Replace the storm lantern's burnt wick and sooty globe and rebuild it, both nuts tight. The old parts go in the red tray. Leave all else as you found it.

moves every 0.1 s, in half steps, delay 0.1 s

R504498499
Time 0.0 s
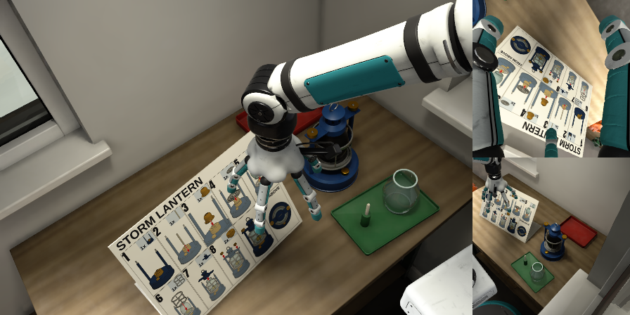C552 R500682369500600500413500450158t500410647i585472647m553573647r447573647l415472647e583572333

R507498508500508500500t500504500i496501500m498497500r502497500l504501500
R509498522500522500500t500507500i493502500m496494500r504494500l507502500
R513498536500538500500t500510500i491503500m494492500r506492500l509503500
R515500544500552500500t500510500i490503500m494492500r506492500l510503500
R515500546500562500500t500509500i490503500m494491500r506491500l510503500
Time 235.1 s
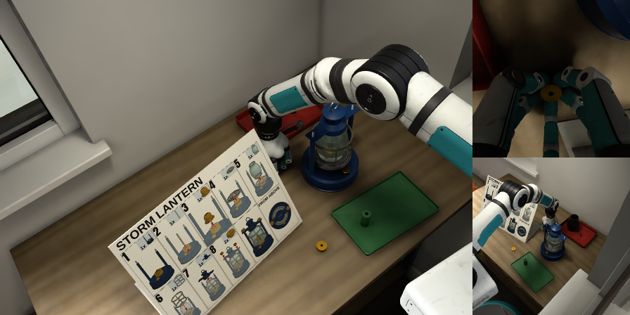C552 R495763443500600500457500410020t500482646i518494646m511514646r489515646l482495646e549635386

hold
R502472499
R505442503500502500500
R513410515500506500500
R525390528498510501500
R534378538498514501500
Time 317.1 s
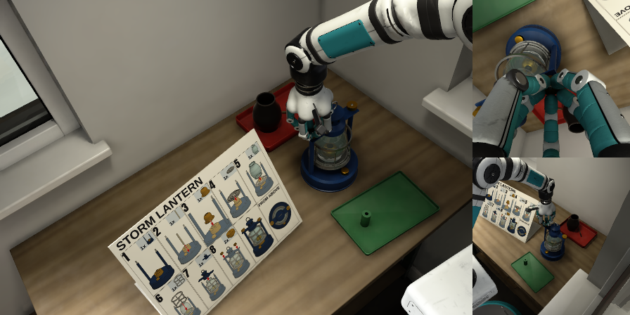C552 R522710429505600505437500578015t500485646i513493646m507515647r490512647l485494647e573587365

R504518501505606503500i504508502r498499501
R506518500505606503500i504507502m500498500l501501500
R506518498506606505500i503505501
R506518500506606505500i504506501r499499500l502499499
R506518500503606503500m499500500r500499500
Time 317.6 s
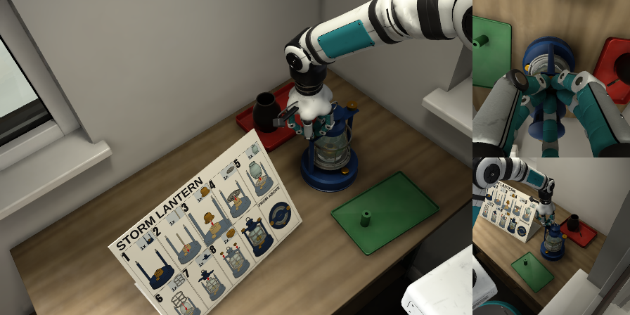C552 R522710429505600505529494596015t500485646i514497646m510512647r489512648l485497647e573587365

R504518499503606503500
R506518498505606503500i503502501r500499499l502496500
R505518496506604505500
R504516499506604505500t500500501i500501501
R504516499506606505500i498499500l503494501
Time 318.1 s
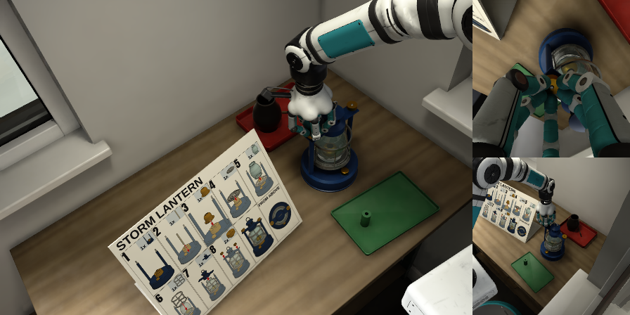C552 R522710429505600504595493530014t500486646i518499648m510511647r491512647l485499646e572587365

R504516501506606505500i497498499r501500500l502494501
R504516501506606505500i496498498r501500500
R504518501505596503500t500496502i495497498m497501499l501494501
R504518501502558501500t500496502i496497498l501493501
R504518501500522500500l500492502
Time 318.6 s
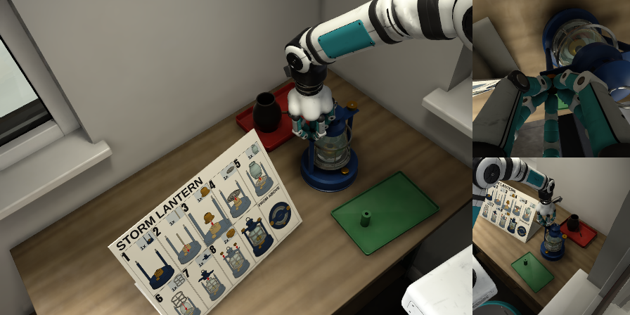C552 R522710429505600505583498445013t500487646i516496647m510512647r491513647l487497646e573587365

Ri496499499
Rt500496503
R504514501t500493503i498498499m500501500r498501500l496493502
R504506501t500492503i498498498l495493502
R504496501m501501500r498501500
R504486501t500491503m502500500l498501500
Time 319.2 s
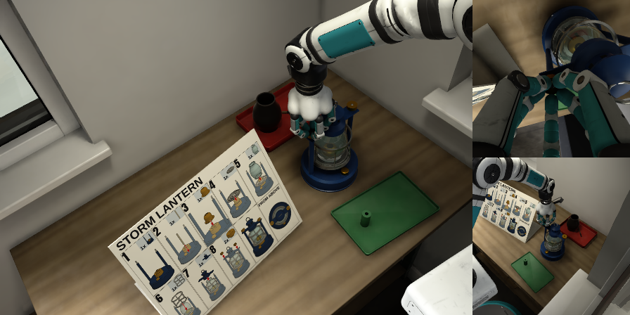C552 R522710429505600504581498441014t500486646i515494647m508514646r491513647l486491647e573587365

R504474501t500496500i502500500m502501500r499501500l499505499
R504458499t500498498i506500501m504503500r498504500l496504499
R503444497500492500500t500497498i510499501m505506500r496506500l493501499
R504432486498464499500t500494499i511498501m506508500r494509500l490498500
R505432476496436499500t500491500i512497501m507510500r493509500l489497500
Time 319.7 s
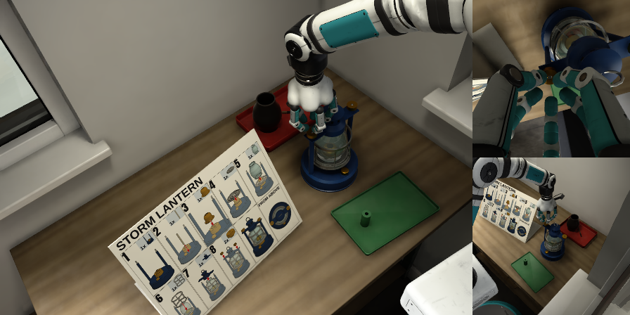C552 R522702429505600504582498443026t500477647i518494646m512516646r488516647l481493646e575584362

R507444467494422500500t500489500i512496500m507510500r493510500l488496500
R507458460494416500500t500489500i511496500m507510500r493509500l489496500
R508470456494414500500
R508476456496414499500l496499500
R508480456496412499500t500499500
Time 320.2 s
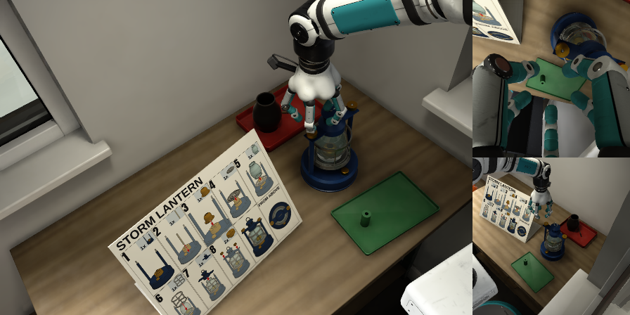C552 R523688420503600503599496511057t500463647i534489646m521529646r479529646l466489646e582577352

R507482454494412502500
R507484452494414502500
R508484450496414501500
R509484445496416501500
R509486445496422501500
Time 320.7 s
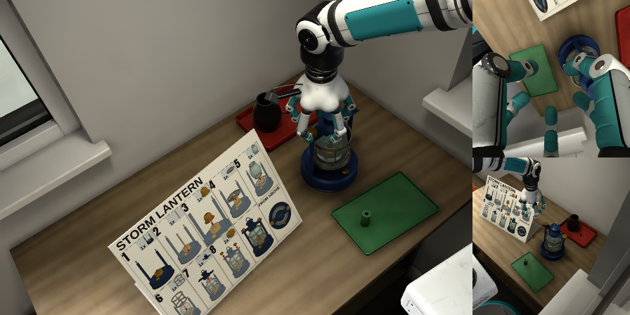C552 R524683407501600501559498581060t500462647i536488646m522531646r478530646l464488646e588573343

R508488450498438501500
R507490460498456501500
R504494478498478501500
hold
hold
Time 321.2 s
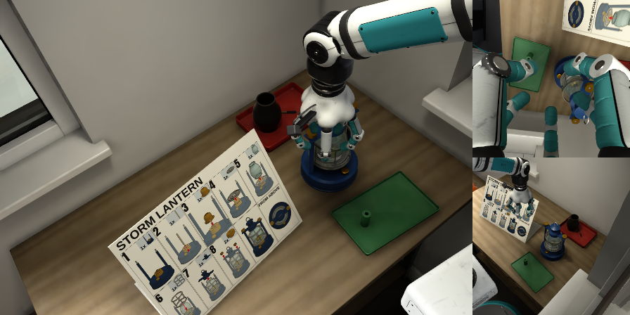C552 R526681396500600500513500599060t500462647i536488646m522531646r478530646l464488646e593570336

hold
R504498499
hold
hold
hold
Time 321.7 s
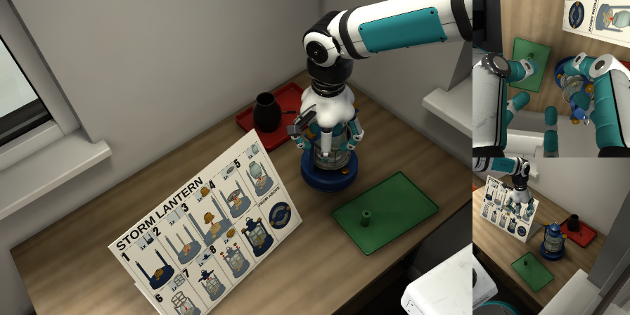C552 R526681396500600500513500599060t500462647i536488646m522531646r478530646l464488646e593570337

hold
hold
hold
hold
hold
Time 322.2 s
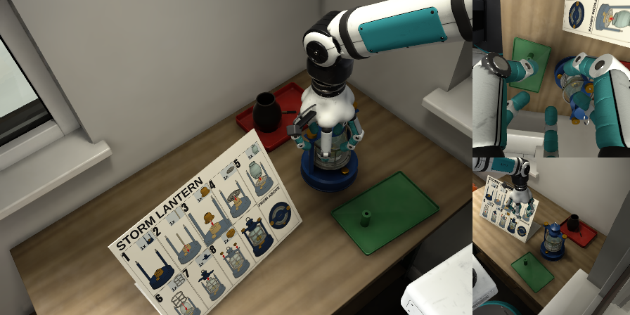C552 R526681396500600500513500599060t500462647i536488646m522531646r478530646l464488646e593570337

done
